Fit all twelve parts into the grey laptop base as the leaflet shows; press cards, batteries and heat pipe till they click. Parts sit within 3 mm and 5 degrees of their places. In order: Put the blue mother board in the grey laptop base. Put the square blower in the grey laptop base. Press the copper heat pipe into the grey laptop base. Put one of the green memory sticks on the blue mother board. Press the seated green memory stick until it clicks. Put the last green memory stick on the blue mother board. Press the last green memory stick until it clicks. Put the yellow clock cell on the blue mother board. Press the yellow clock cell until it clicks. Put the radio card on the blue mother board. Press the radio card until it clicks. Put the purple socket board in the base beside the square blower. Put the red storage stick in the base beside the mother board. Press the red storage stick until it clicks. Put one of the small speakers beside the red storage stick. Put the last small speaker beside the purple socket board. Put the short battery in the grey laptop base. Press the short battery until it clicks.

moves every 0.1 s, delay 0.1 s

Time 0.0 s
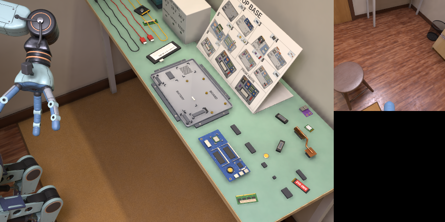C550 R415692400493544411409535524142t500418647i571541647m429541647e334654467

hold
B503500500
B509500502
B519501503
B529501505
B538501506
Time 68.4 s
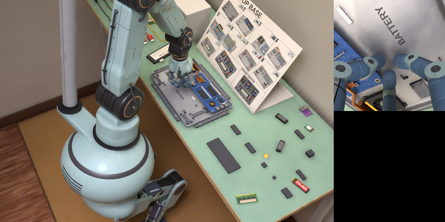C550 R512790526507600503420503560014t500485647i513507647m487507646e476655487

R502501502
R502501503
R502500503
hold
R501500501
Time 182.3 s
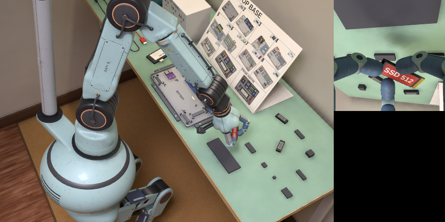C550 R555779453538592497518496598019t500483631i516508632m484507632e473658471

R494493507504510501500i494498498m508498496
R487486515509522503500
R481487520513529504500
R479493523515533506500
R476498528516535506500
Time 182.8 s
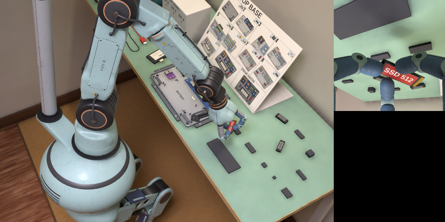C550 R551776458536593497538488592018t500483630i516507632m484506632e466656472

R472501532515534505500
R465507539510528508500
R462513544505519512500
R466521542499510516500
R472527536495504518500
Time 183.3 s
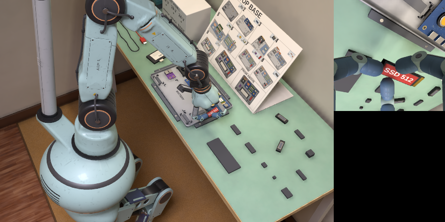C550 R533778478522598501584480550018t500483631i516507632m484506632e458654474

R482527524495501513500i493498496
R489525513497500507500
R494520506
R498515503
R500508501
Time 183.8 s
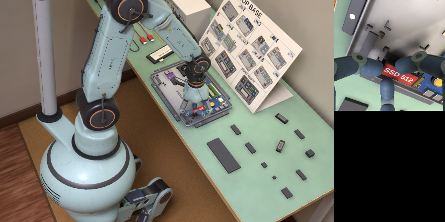C550 R523791490503600494588500547018t500483631i516507632m484506632e471658479

hold
hold
Rm508499496
R500502500501500499500
R500503499501501499500
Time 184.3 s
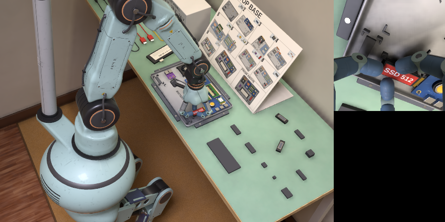C550 R523793490503600495588500547018t500483631i516507632m484506632e472659479

R500504499t500502499
R500505500
hold
R500500500
hold
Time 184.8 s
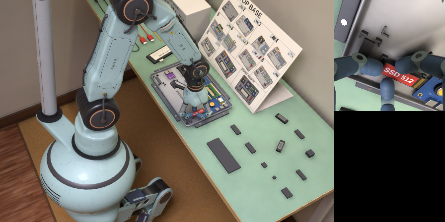C550 R523794490504600495588499547018t500483631i516507632m484506632e473659480

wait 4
Ri494498497m507499496
Rt500501500i497499499m503500499
Rt500499500i501500500m499500500
R500498500i501501500m499501500
R500495500
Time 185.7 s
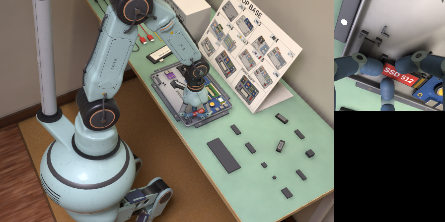C550 R523794490504600495588499547019t500483631i517507632m484506632e473659480

R504495502502500501500
R510497505505500503500m499501500
R510499505505500503500t500499500i500501500m499501500
Rt500501500
hold
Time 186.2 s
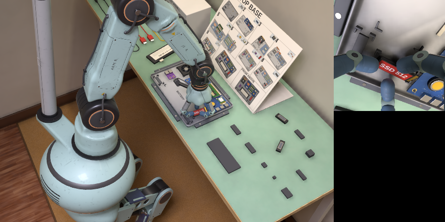C550 R525793491500600501588499547025t500477633i517508632m483508632e474660479

R503500501500500500500t500506498
Rt500507497
Rt500508496
Rt500502499m500501500
Rt500498501i500501500
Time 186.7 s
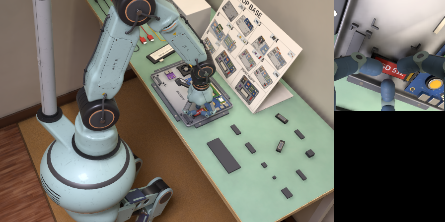C550 R526793491500600501588500547021t500483631i517509632m483508632e475660479

Rm500502501
hold
Rt500499501
hold
Ri500500501
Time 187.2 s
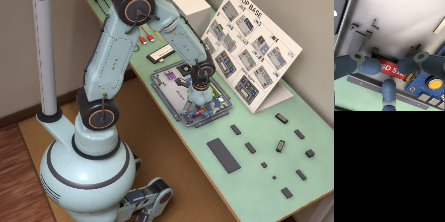C550 R526793491500600501588499547023t500480632i517510632m483510633e475660479

hold
R500500501
R501499501
R501498501499500500500
hold
hold
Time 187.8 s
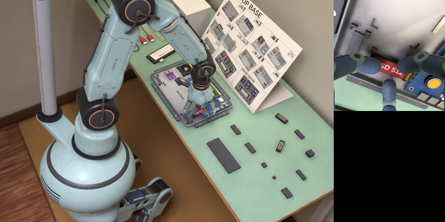C550 R526792492500600500588500547024t500480633i517510633m483510633e475660479

hold
Rt500505500i495498500m505498500
hold
Rt500505500i495497500m505497500
Rt500504500i495497500m504497500
Rt500504500m504497500
